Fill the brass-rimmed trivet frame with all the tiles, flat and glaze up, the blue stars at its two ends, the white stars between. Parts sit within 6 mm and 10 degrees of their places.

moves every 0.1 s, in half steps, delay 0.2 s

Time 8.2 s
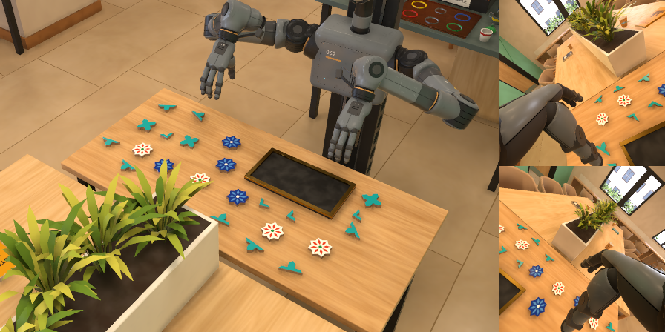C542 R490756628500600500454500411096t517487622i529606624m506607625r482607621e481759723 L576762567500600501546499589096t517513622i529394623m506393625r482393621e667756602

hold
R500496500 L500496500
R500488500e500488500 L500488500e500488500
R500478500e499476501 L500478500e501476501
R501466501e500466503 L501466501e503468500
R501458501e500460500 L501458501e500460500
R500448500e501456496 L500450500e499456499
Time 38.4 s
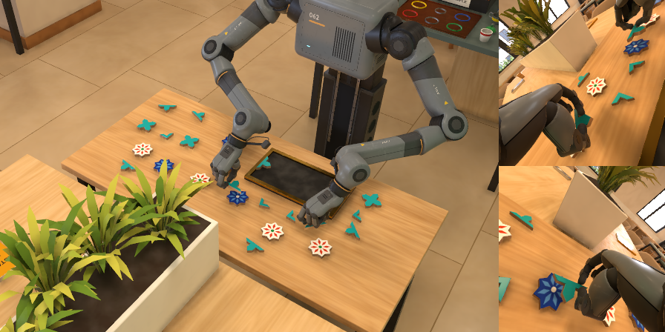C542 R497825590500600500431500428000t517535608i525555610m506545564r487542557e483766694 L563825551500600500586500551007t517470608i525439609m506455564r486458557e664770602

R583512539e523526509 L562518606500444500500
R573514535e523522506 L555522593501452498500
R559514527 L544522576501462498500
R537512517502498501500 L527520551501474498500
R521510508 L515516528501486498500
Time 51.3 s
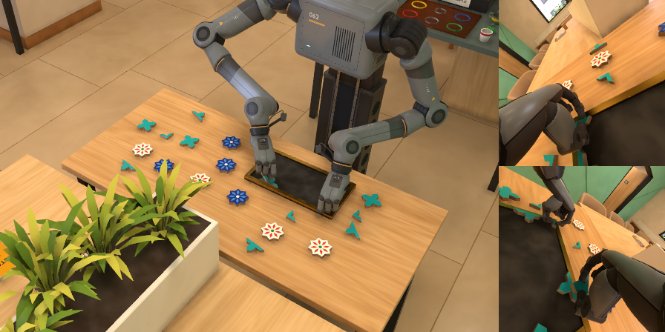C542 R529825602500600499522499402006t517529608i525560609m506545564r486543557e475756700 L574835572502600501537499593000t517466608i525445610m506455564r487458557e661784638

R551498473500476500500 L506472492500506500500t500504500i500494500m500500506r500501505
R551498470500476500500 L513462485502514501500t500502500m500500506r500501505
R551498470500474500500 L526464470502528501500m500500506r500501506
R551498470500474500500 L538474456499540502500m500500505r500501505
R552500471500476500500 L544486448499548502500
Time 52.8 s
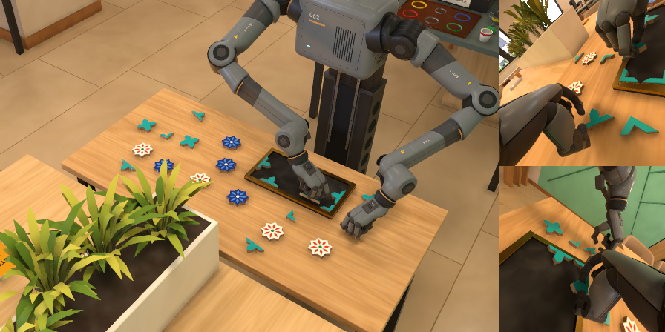C542 R564829582500600501573501432006t517529608i525560609m506545564r486543557e488751660 L595833547500600500592500539007t517470608i525438609m506456575r487460566e683750604

hold
hold
R500508503497500500500 L500508500
R502516504494502501500 L501514498
R500518503 L501516498499498502500
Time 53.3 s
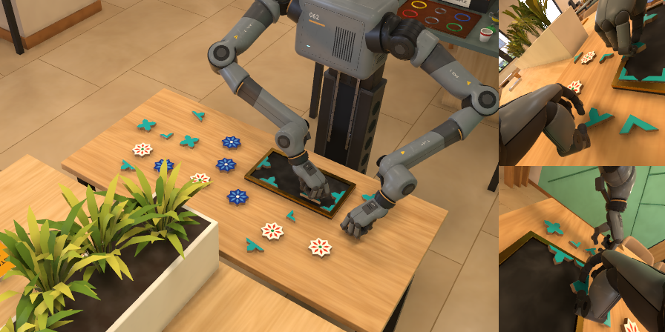C542 R564829582500600500573499432006t517529608i525560609m506545564r486543557e488751660 L595833547500600500592500539007t517470608i525438609m506456575r487460566e683750604

R500516500 L500514500
R498514499 L500512500
R498510499 L501510498
R498506499 L500508500
R500504497
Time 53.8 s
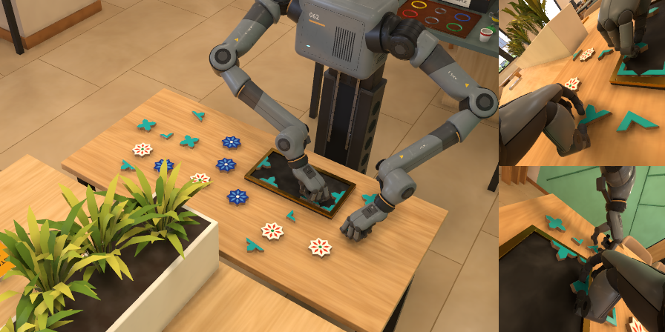C542 R564834582500600498573498431006t517529608i525560609m506545564r486543557e490755662 L596837546500600500592500539007t517470608i525438609m506456575r487460566e682753605

hold
R498502499 L500500500
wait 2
Rt501504499i500496498 Lt500495499i499506499
R500500500t500499500i500499500
Ri500501500
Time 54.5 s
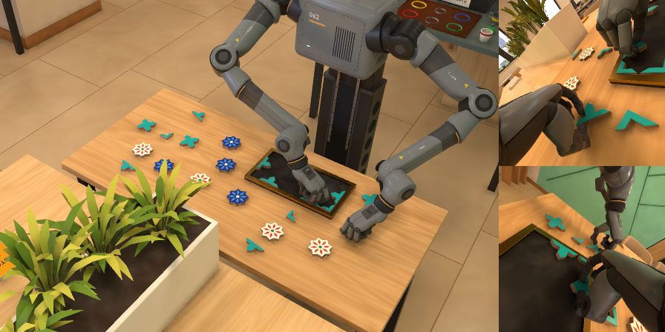C542 R565834582500600497573498431006t517529608i525560609m506545564r486543557e490755661 L596838546500600499592500540007t517470608i525438609m506456575r487460566e682753605

R500498500t500498500i500502500 Lt500497500i499505500
R499492502t500497500i500503500 L500498500
R496484502t500501500m500499503r500499502 Lt501501499i500501499
R485472504499504502500t500503500i500501500m500500506r500499505 L502494501t501499498i500502497m500500498r500500499
R467464508499510502500t501503500m500500506r500499505 L500486503t501498498m500500497r500500497
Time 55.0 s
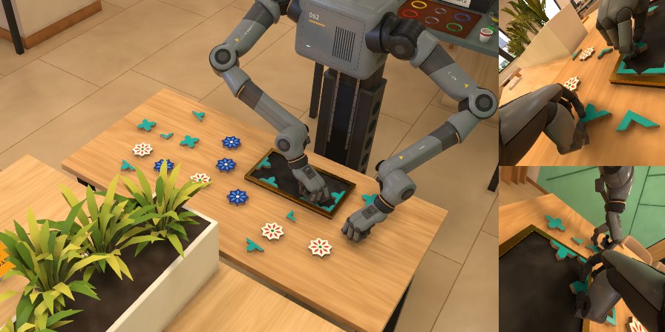C542 R564833582500600497573498431010t517527608i525562610m506545564r486542557e490755662 L595838546500600499592500539000t517465608i525445610m506456575r487460566e682753605

R436468518500520500500m500500506r500499506 L499466509500496500500t501496499i500504499
R404476528501530498500m500499505r500499505 L496448519500492500500t501495499m500500497r500500497
R387488535501536498500r500499504 L493448541501488498500i500505498m500500497r500500497
R381496536500538500500m500500502e460492584 L490460556501482498500t501494498i500506497m500500497
R380500535502538501500 L489478564500476500500t501493497i500507496m500500497r500500497
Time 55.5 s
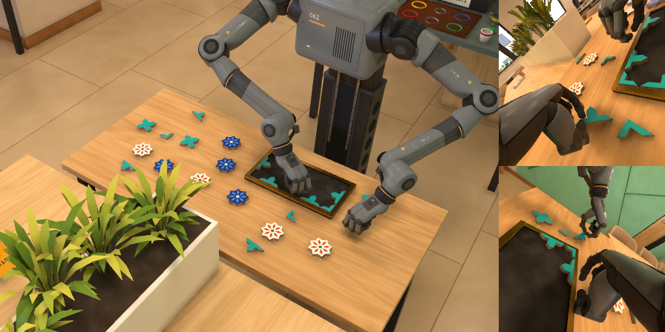C542 R548825586500600497559498419006t517530608i525563610m506544573r487540565e481753672 L595829549500600499590500543000t517465607i525445609m506456571r487460563e685751607

R379500532502538501500i500499499m500500501 L490494566502474501500m500500497
R381502533500538500500 L489500568502476501500m500500497r500499497
R381500533500538500500 L487500570500476500500
R380500535502538501500 L487500570498474499500m500500497
R380500535502538501500 L489500568500474500500r500499499
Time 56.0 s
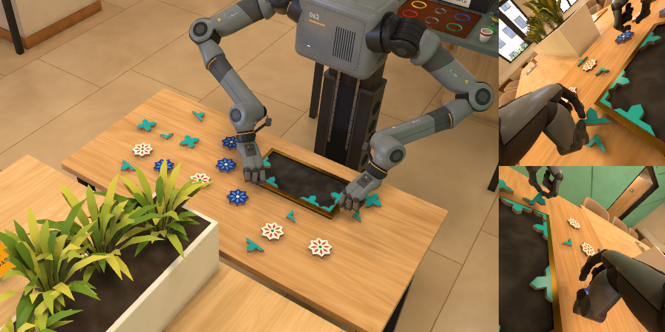C542 R514825595499600498526498403006t517530608i525562609m506544575r487540566e472750695 L592825567500600501578500562000t517465607i525445609m506456566r487459558e687759625

R380500535500538500500e491478550 L489502568500476500500
R379500532500538500500e493476544 L489502568500476500500t501496499i500504499m500499499r500499499
R385500531500536500500 L489502564500476500500r500499499
R427500520500524500500 L494500540500486500500
R478500507 L498500513t501495499i500504498
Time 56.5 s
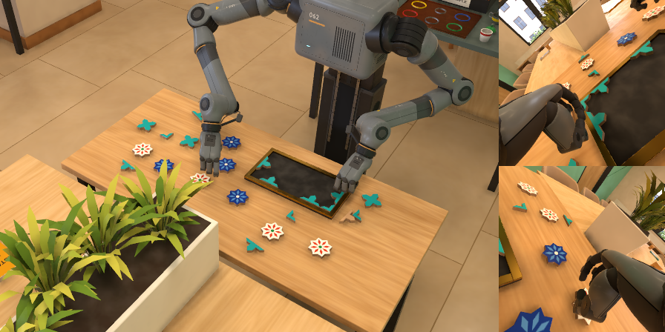C542 R481825604499600499489499401006t517530608i525562609m506544575r487540566e469745711 L589825586500600500560500580000t518461606i524450607m506455563r487458557e681769649

Lt501495498i500505498
L502502497500500500500i500504498
Lt500499500i500501500
Lt501500500m500501502r500500501
R499500502 Lt501500500i500500499m500501503r500501503
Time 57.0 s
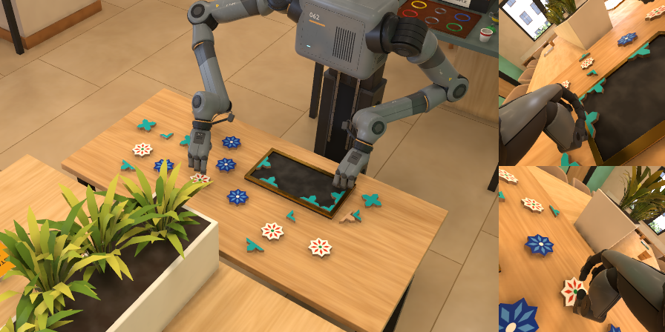C542 R475825606499600499482499402006t517530608i525562609m506544575r487540566e469744714 L589825589500600500557500582000t517460606i524451608m506455563r486457556e679770656

R490500503500504500500 L507498483500498500500t500501500i500499500m500501504
R477500505500508500500 L517498458500496500500t500504500i501494500m500500506r500501505
R452500513500514500500 L528496429500494500500t500506501i501490501m500501508r500502507
R425500520500524500500 L539492403500490500500t500506501i501490501m500500507r500501507
R405500526500530500500 L534490414500492500500i501494501
